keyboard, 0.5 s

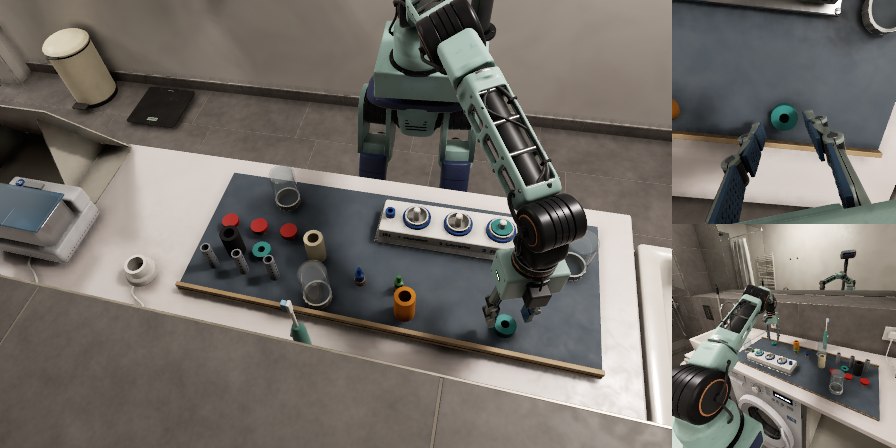R 233 840 382, 0 100 0, 99 0 11, 54. Base. Camera 914, -8 81 58, 100 9 0

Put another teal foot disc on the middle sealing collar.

> f21
